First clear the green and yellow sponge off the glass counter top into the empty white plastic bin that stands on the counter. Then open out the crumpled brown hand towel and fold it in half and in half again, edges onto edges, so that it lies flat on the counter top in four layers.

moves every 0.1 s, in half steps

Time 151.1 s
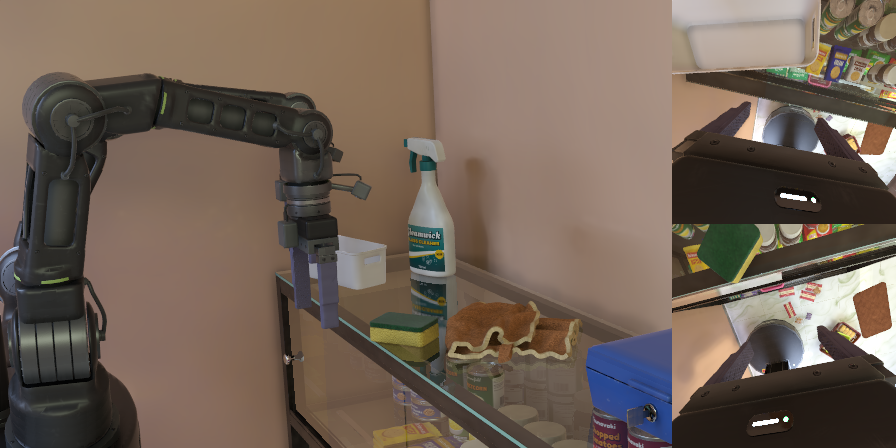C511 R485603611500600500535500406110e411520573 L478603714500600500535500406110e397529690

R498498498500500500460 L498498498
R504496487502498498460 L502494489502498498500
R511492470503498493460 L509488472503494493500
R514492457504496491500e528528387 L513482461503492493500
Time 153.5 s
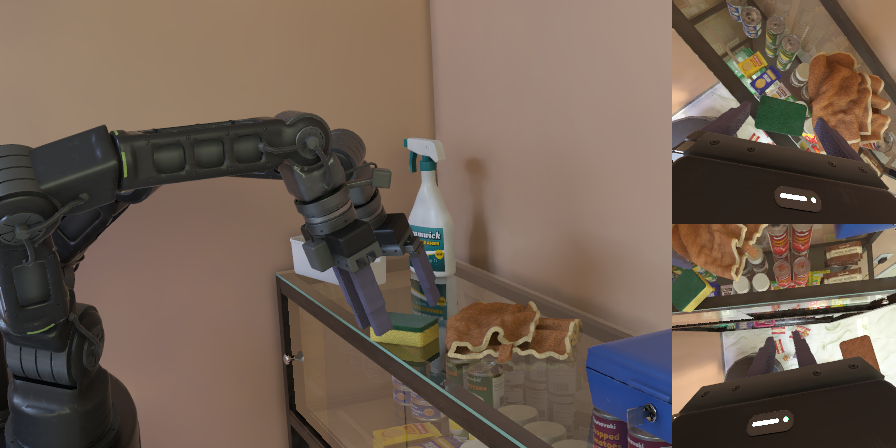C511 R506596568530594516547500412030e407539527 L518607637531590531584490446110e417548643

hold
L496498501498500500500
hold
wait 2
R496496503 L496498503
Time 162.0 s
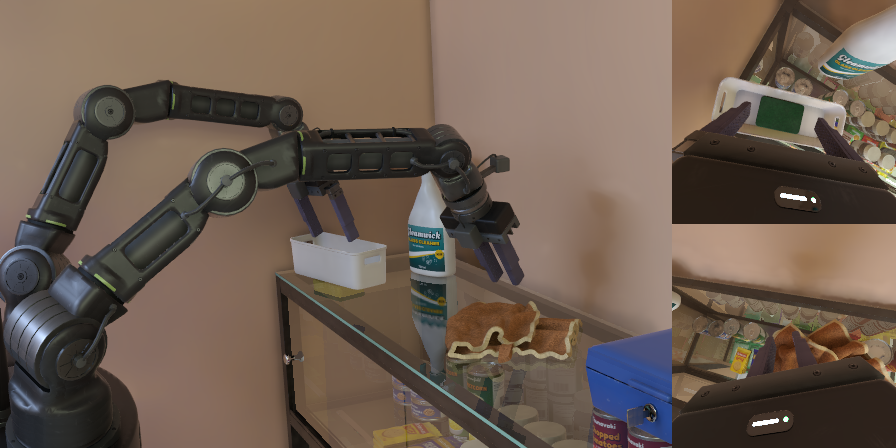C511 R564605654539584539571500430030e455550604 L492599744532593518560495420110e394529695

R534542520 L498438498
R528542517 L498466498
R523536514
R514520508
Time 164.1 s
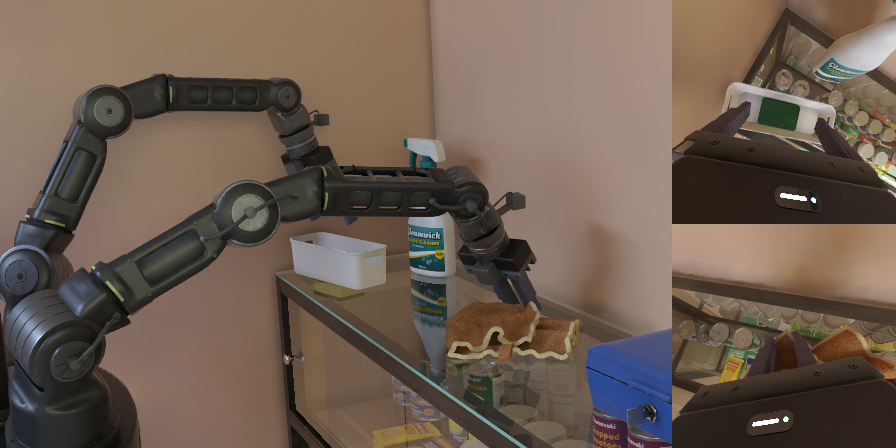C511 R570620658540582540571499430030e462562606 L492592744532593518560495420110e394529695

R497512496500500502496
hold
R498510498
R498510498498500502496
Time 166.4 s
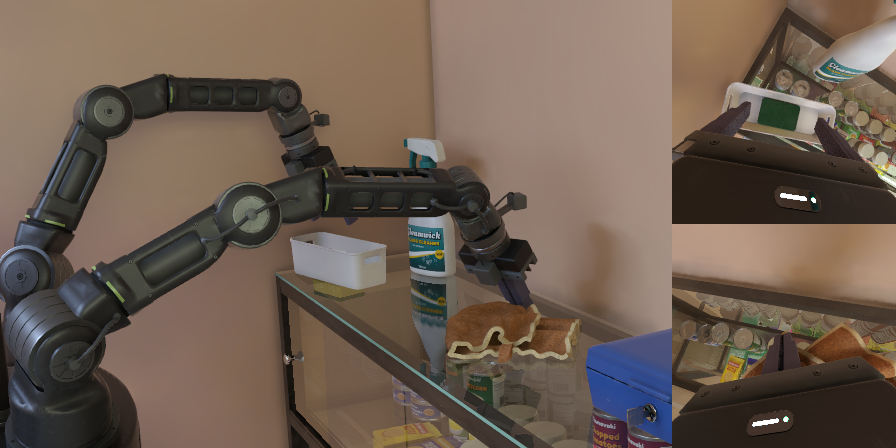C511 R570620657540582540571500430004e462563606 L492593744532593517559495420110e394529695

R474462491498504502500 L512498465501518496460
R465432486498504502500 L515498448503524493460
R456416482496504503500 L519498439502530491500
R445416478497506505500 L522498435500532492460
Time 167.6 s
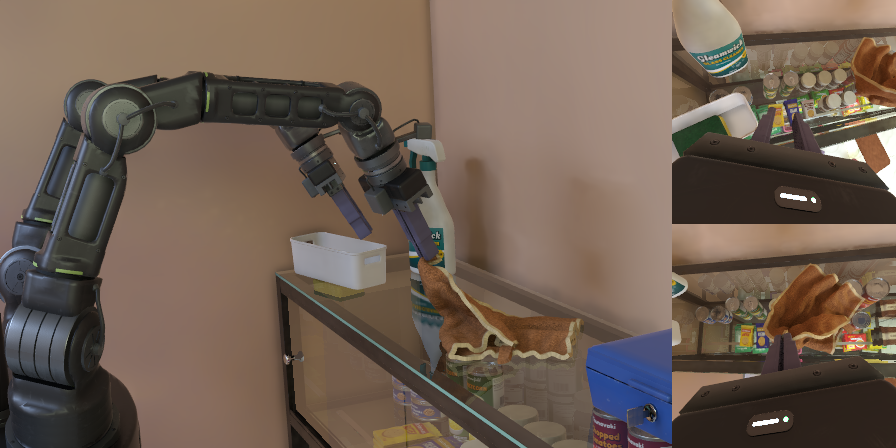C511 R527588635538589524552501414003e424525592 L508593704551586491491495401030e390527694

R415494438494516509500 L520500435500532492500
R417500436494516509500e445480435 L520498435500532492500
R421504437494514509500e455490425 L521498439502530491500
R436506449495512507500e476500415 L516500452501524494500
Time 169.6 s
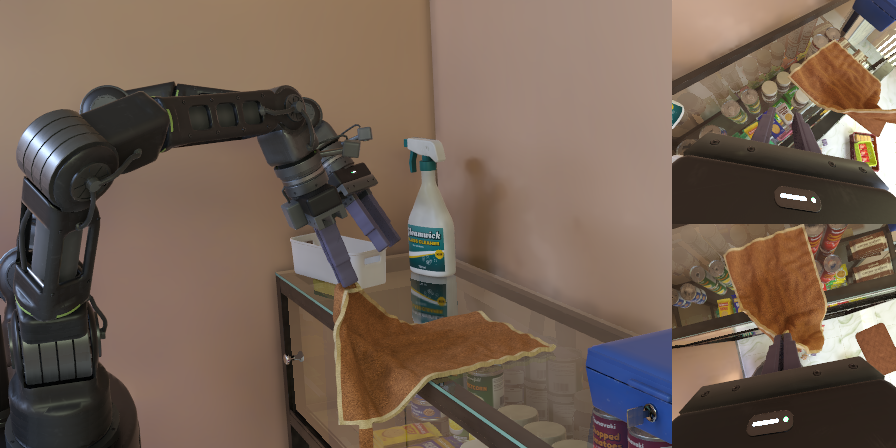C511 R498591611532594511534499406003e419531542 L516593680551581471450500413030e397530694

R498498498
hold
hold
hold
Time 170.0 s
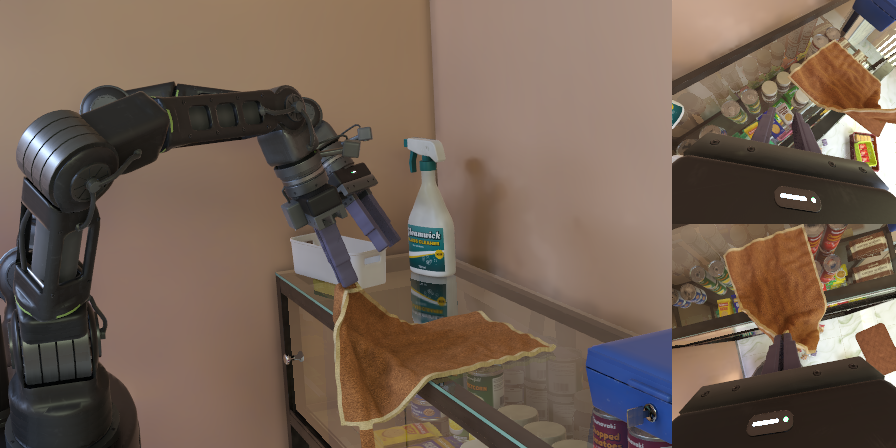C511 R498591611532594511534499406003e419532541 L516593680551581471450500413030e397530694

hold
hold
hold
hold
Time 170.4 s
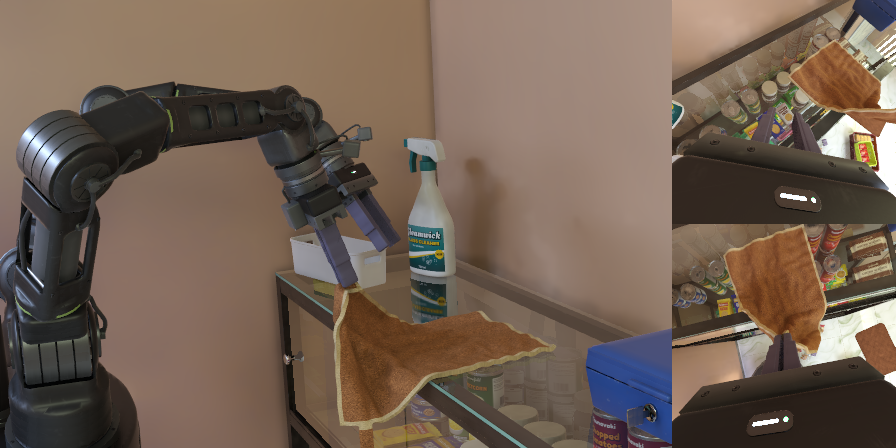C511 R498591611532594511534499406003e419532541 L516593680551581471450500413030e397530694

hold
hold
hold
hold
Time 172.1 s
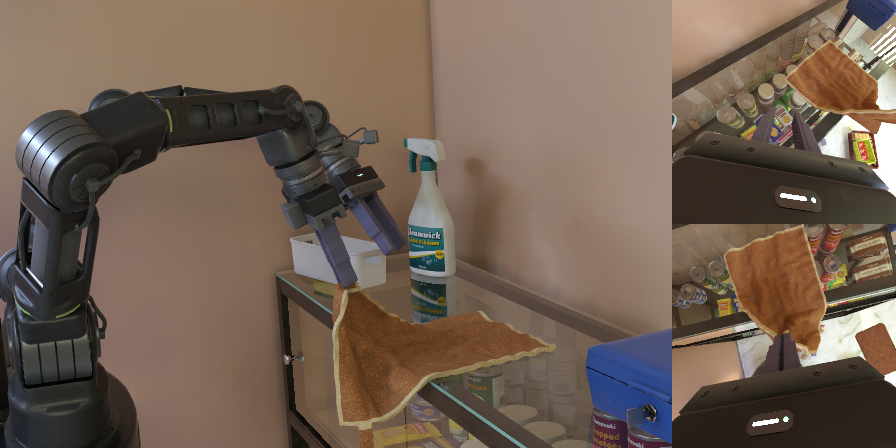C511 R498591611532594511534499406003e419532541 L520595677550580467445499416030e402533694

L556526451495528493500
L559530446495530493500
L559530446493530493500
L556530449493528493500
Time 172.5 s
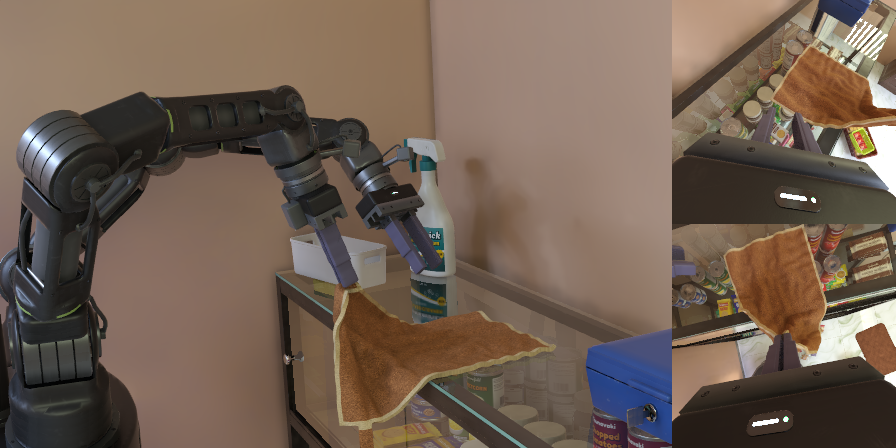C511 R498591611532594511534499406003e419532541 L534602665544576452427499431030e419547693

L551532456495524493500
L540534464497516494500
L532536474497508496500
L523534481
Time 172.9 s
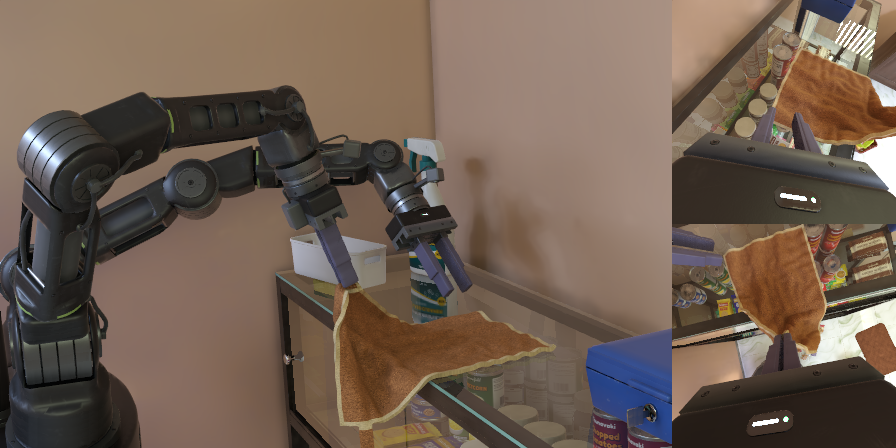C511 R498591611532594511534499406003e419532541 L544610657539574444419499442030e433566688

R496498501 L516532487500500498500
L507518493
hold
hold
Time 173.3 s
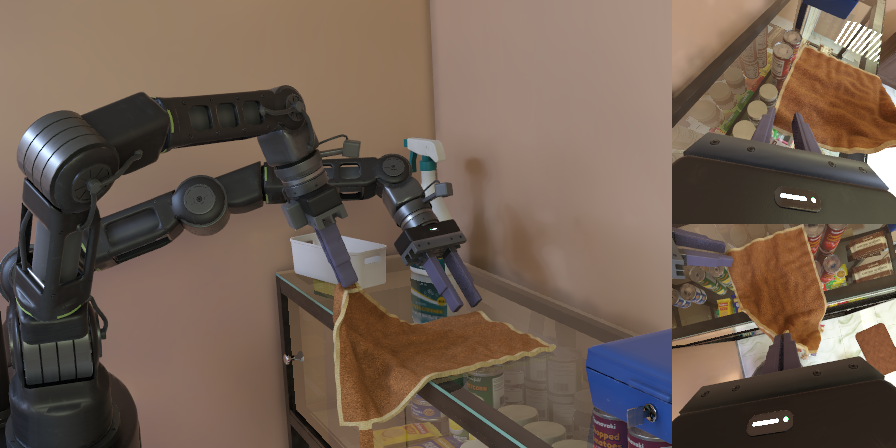C511 R498591611532594511534500406003e419532541 L546615655539573444418500442030e435571686

hold
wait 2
L496496503
hold
hold
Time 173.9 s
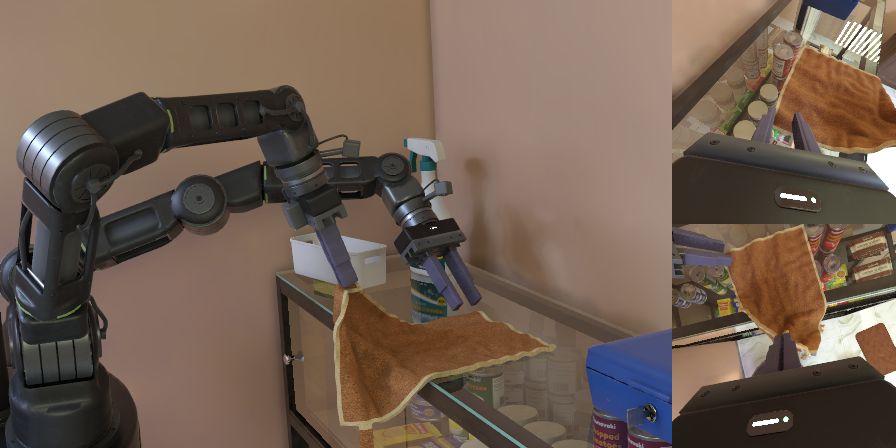C511 R498591611532594511534500406003e419532541 L546615656539573444419500442030e435571686

hold
L498506500
L496522501
L496530501
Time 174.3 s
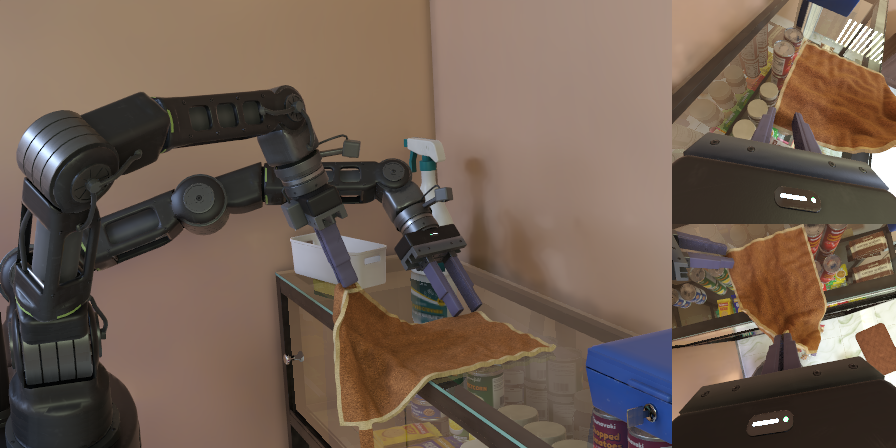C511 R498591611532594511534500406003e419532541 L546618656539573444418500442030e435571687

L496524501
L496518501
hold
L496514501502502502496
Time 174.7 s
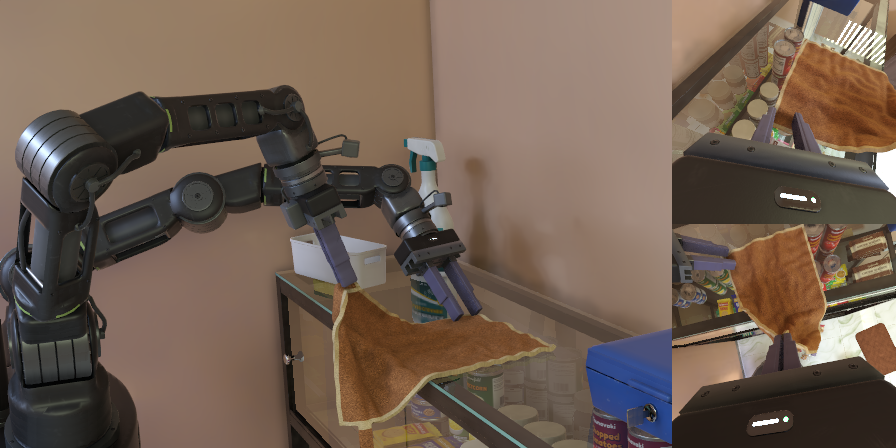C511 R498591611532594511534499406003e419532541 L546619656540572444419500442030e434571688

hold
L496512501
hold
L496510501500500502496
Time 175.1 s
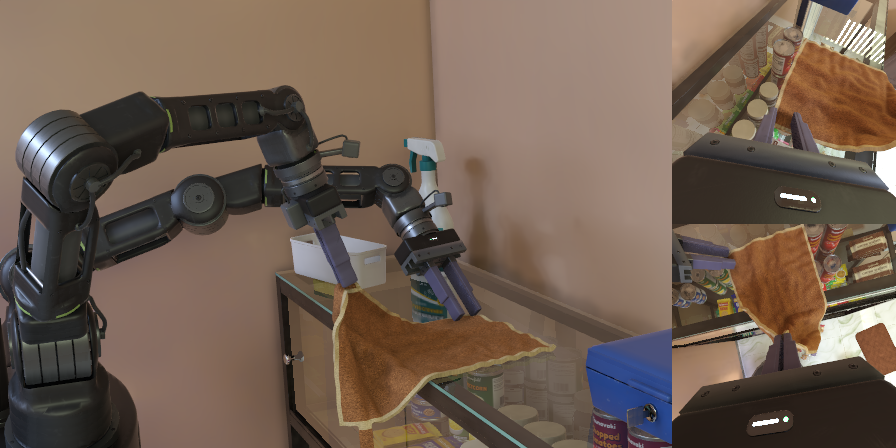C511 R498591611532594511534500406003e419532541 L546619656540573444418500442024e435571688

L496510501500500502496
hold
L496508501
L496508501502500502496
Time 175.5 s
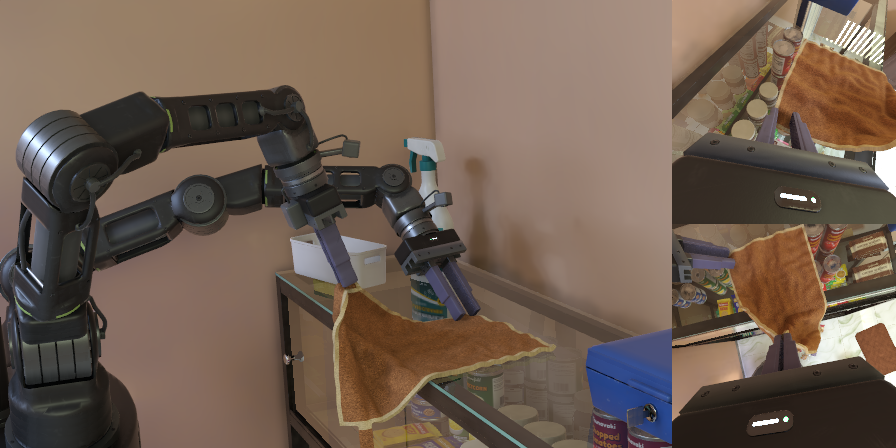C511 R498591611532594511534499406003e419532541 L546619656540572444418500442019e435572688

hold
L496508501502500500496
hold
hold
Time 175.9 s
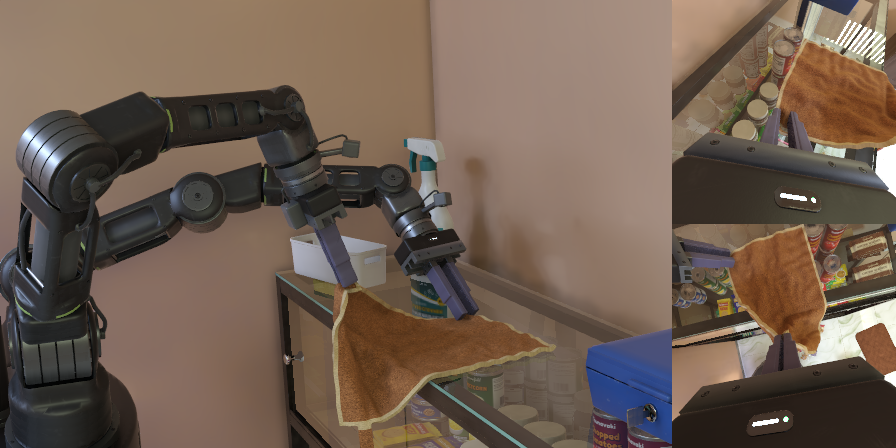C511 R498591611532594511534499406003e419532541 L546619656540572444418501442015e434570688

hold
L496508503500500502496
hold
L496510501502500502497
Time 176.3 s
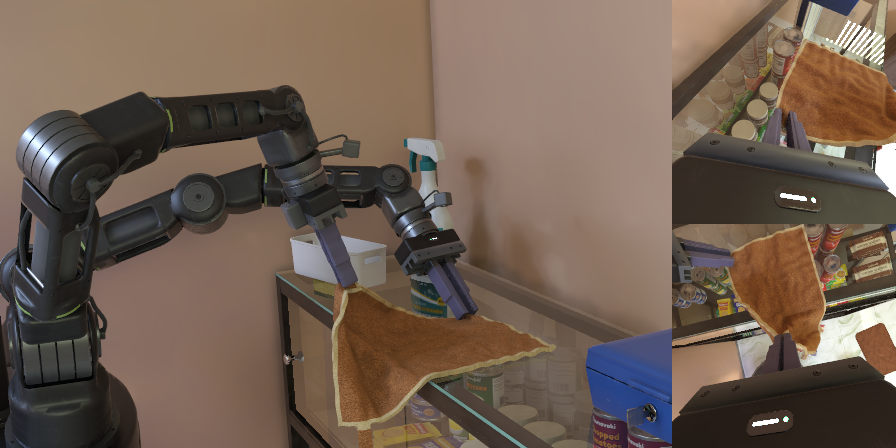C511 R498591611532594511534500406003e419532541 L546619656540572444418500442008e435571688

hold
L496510501502500502497
hold
hold
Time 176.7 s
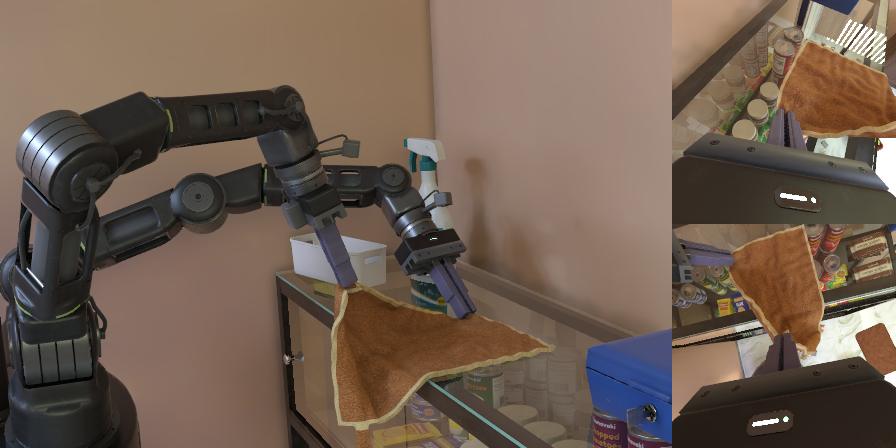C511 R498591611532594511534500406003e419532541 L546619656540573444418500442004e435571688

L496508501
hold
hold
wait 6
R501490496500506498500 L485488505500492502500
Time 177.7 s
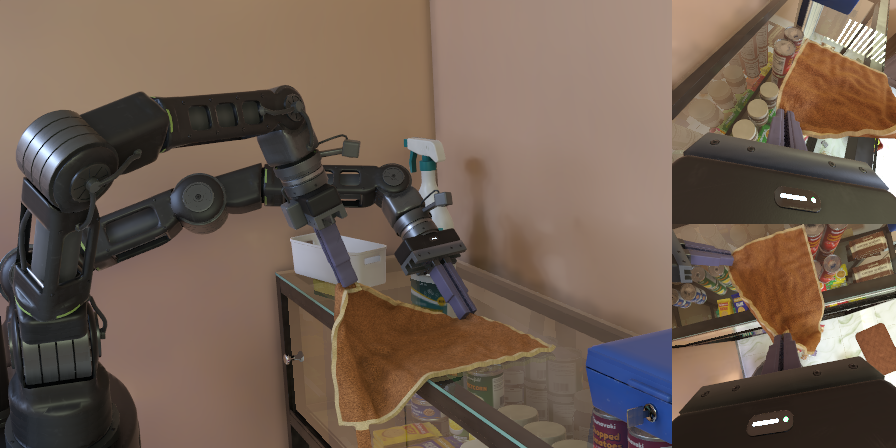C511 R498591611532594511534499406003e419532541 L546619656540573445419500441004e435571688

R503480493501510494500 L469468510501482504500
R502472489500516492500 L458442514503472504500
R506468487500520492500 L450428515503466504500
R508468486500520492500e484490511 L446428516503466506500
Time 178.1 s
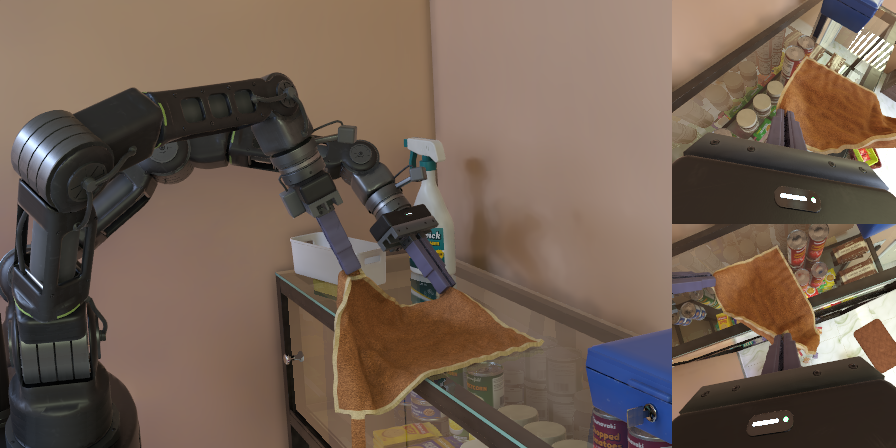C511 R500585608538592507521499402003e418531541 L537606659550574456434499425004e421548691

R510470486500520490500e485490509 L448434516503466506500
R510472486500520490500e491494506 L448440518503464506500
R508472488500518492500 L446446518503464506500
R508476490500516492500 L444452518503466506500
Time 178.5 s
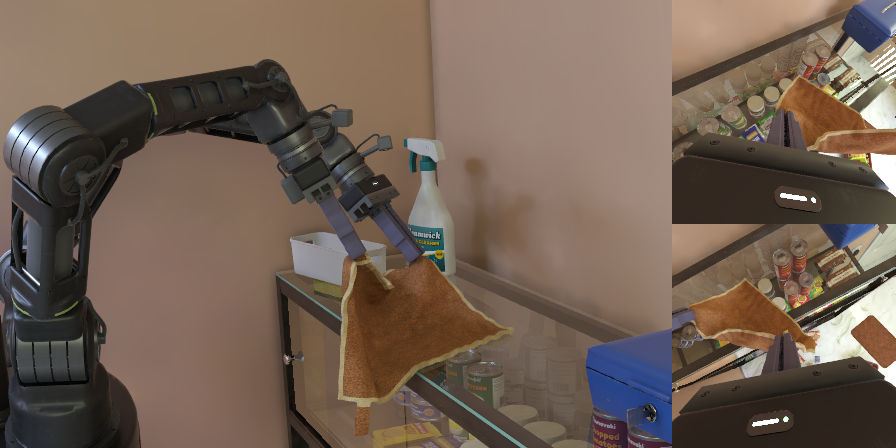C511 R502580605544590502509498400003e415530542 L527595662556577469454498411004e404533687

R507482493501514494500 L442456519503466506500
R504484491501512494500e492492510 L442462519503464506500
R505484493501512494500 L442466519503464506500
R505484493501512494500 L441466519503464506500
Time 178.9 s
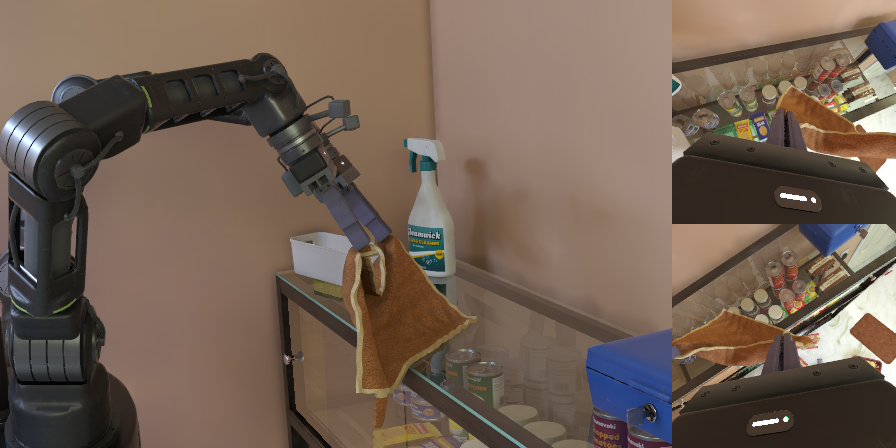C511 R504576603549587498497499400003e414529544 L513585666560579489483499402004e390524683

R507484493501512494500 L441468519503464506500
R507484493501512494500 L442468519503464506500
R507484493501512494500 L441468519503464507500
R507488493499512494500 L441468521503464507500
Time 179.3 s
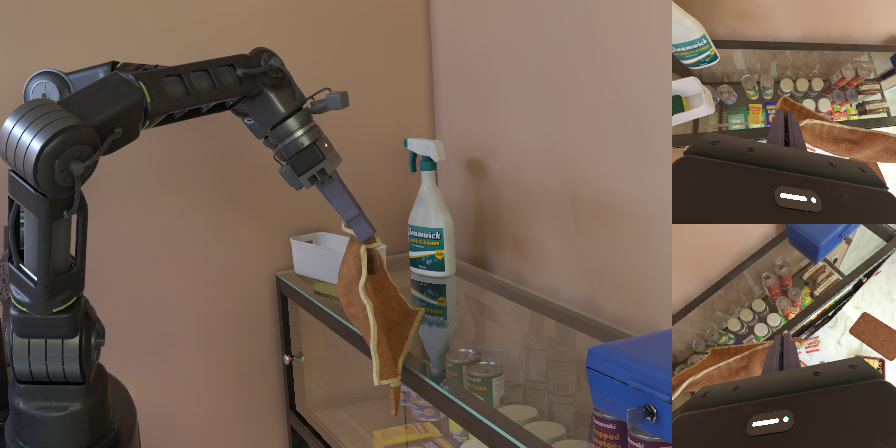C511 R506572602552585494488500401003e413528545 L500578670557582506510500400004e379521682

R507490495499512496500 L441468521503464506500
R509492496501512496500 L443470521503462506500
R515498495501510494500 L447478522503462506500
R528512499501512494500 L464500525503466506500
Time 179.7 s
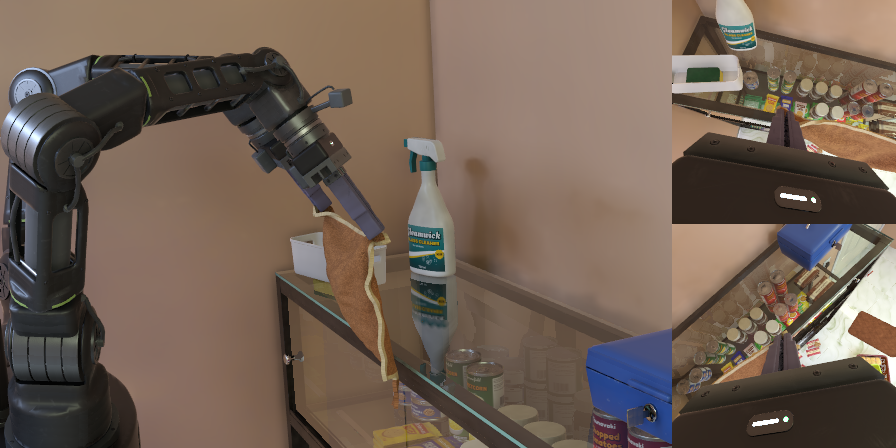C511 R510572601554583490480501402003e413526548 L489573675551583522537502407004e373520683

R542530504501514494500 L487524531503470506500
R555552512501510494500 L520552531503480504500
R563570519 L548572528502490502500
R567576522 L562576525
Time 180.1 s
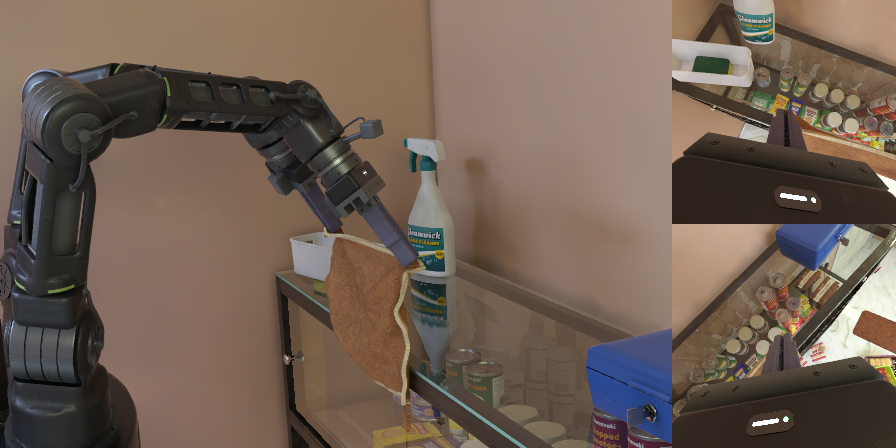C511 R523585604556582487474502404003e414522563 L495586681545584529548505413004e380521678

R570574524499500496500 L568574526502500498500
R574568525501500494500 L575570529501502494500
R576562526503498493500 L578566528501502494500
R580558528502498491500 L581558530502500491500
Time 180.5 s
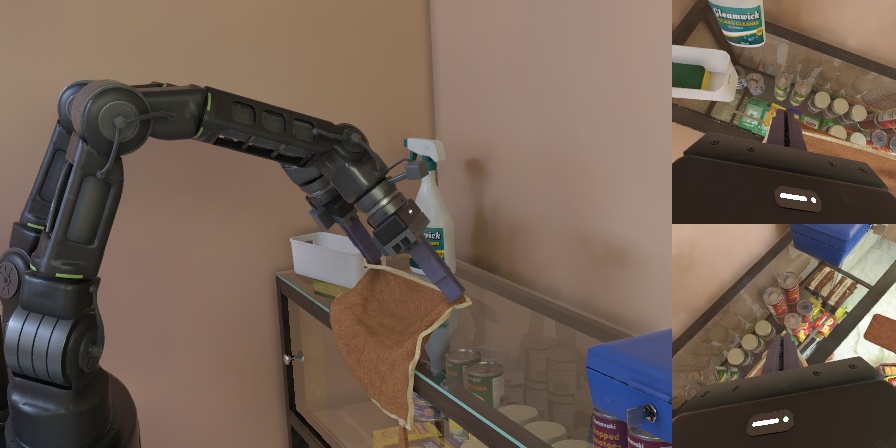C511 R540600611559580487474504404003e423523585 L512602687548583530548504413004e395525673

R585554529502498491500 L583554529504500491500
R587550531502498489500 L587550533504500489500
R589544532504498487500 L592546534504500489500
R594536533504498487500 L594536533504502489500
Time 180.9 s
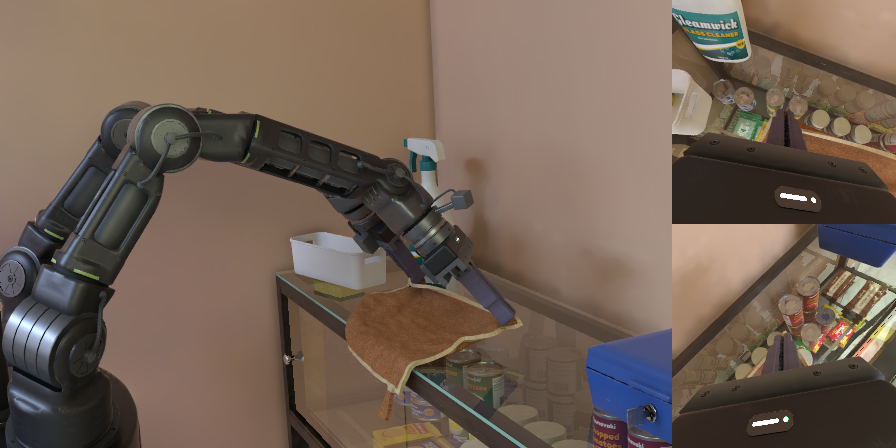C511 R560611618564576489475507403003e437533598 L532613695553579532549503413004e411536670

R596528533505498485500 L596530535504502487500
R596522535505500483500 L598524537503500485500
R594516533505500485500 L596518535505500485500
R578510528504498487500 L580512528506502487500
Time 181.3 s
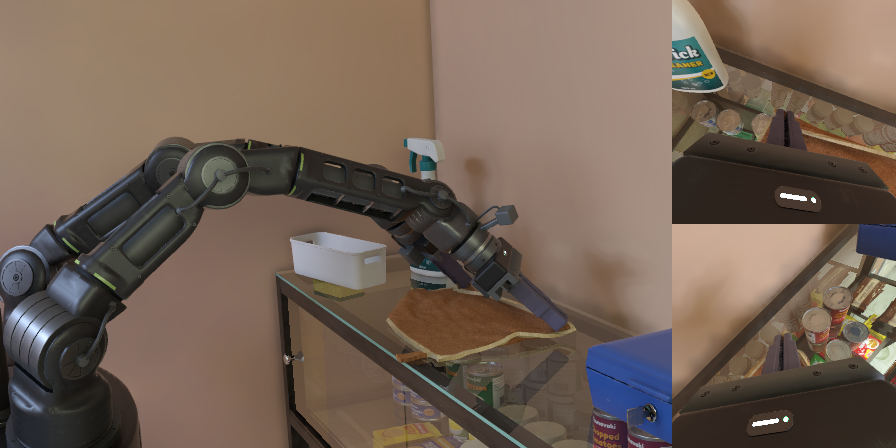C511 R581617626571570492476513404003e451548606 L553618702560573534549501413004e427552672

R556506518504500489500 L557508520504502489500
R528500511 L527504511
L507502505
hold
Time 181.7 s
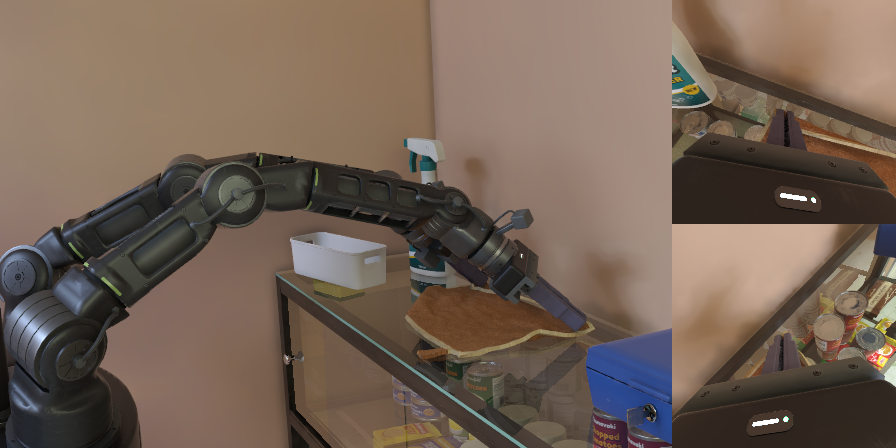C511 R586617628574567493477515404003e457555607 L559618704563570535548500413004e432560674

hold
hold
R487476494 L485480497
R472452489 L472454491
R457428486500500500500 L459428487500498502500
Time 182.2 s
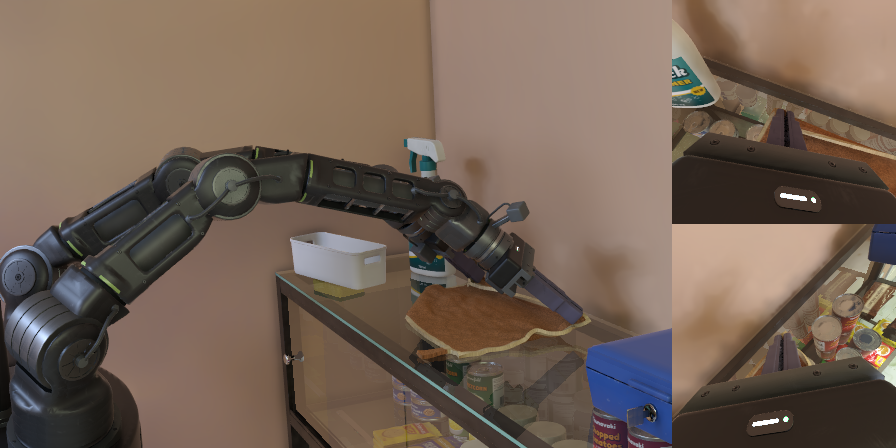C511 R585614627574567493477515404003e454550606 L557616704563570535548500412004e429555673

R450416483498500502500 L450416485498498502500
R450412481 L448410483498498502500
R450412481498500502500 L448410483499498504500
R450412481499500504500 L450412485
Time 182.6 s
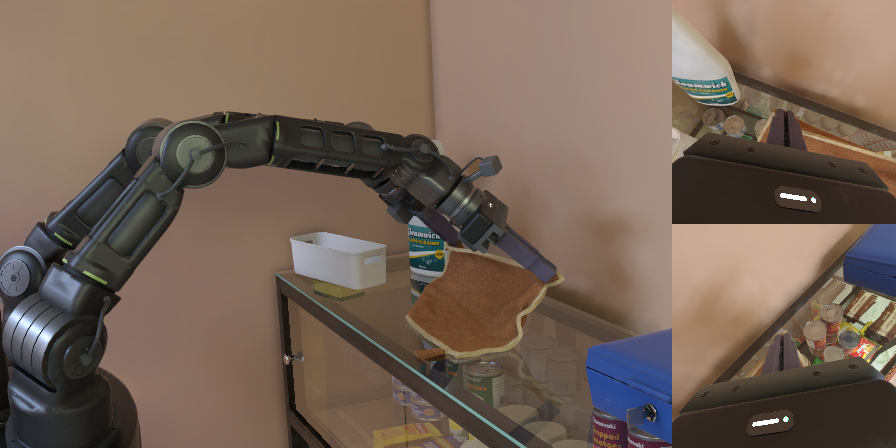C511 R573594623573568493478515404003e443538600 L545595699561571535549500413004e419542672

R450410481 L450410485
R448410481498502502500 L448410483498500502500
R446412482496502503500 L446410484499498504500
R441418478497500505500 L442418482
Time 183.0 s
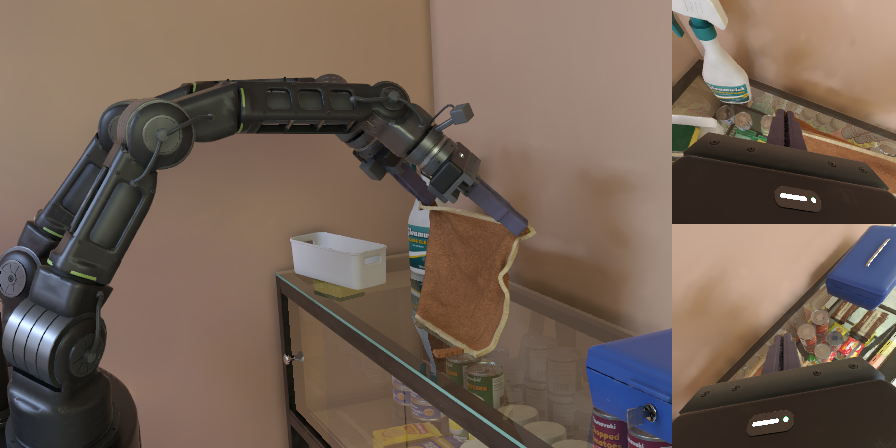C511 R562575619572569492477513404003e434529593 L534575695560573534549500413004e409534672

R434424474499500504500 L435426478499498504500
R421436470497502507500 L422438474499500504500
R413450469495502507500 L411452472499500506500
R406464467496502509500 L407464471498498509500
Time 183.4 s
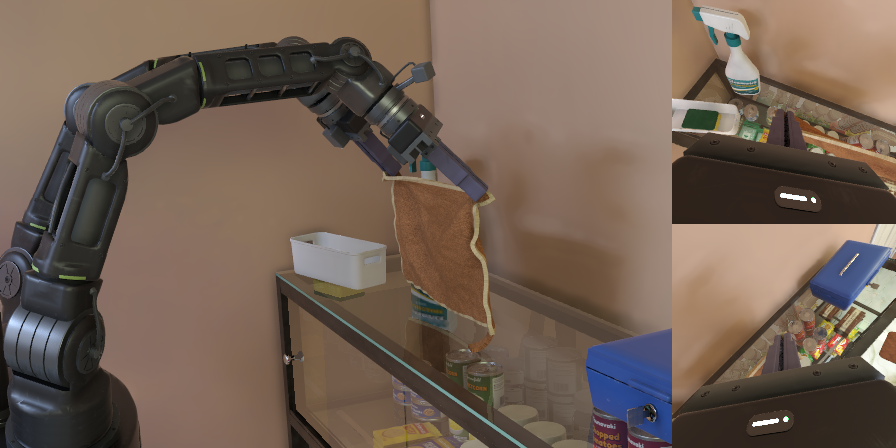C511 R546561613569572491477511403003e423523582 L518561689558575533549501413004e395526673

R402474465496502509500 L404474467498498509500
R402478463496502509500 L402480465498498509500
R400482464496500511500 L400484468496498511500
R402498463496500513500 L402498467496498511500
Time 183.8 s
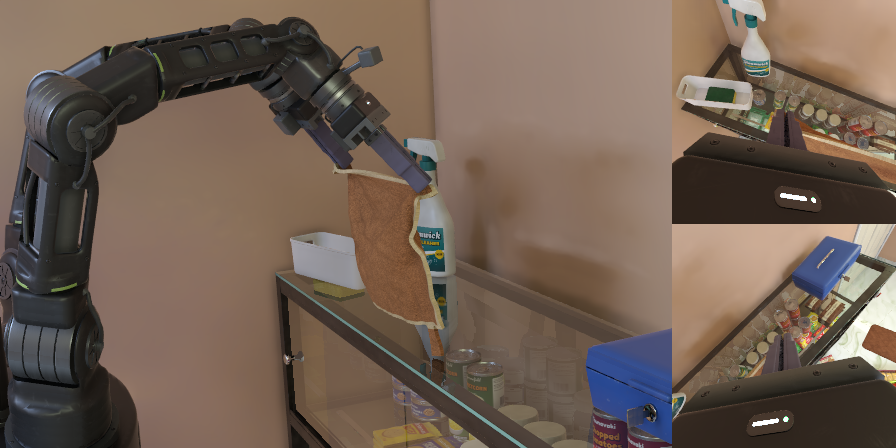C511 R524556605564576490477507403003e414522563 L497556681553579531550501413004e380521678

R404518465494502513500 L404518467496500511500
R415544471494502513500 L415544471496500513500
R430562476494502513500 L431564478496498513500
R450560481494502513500 L450564485498498511500
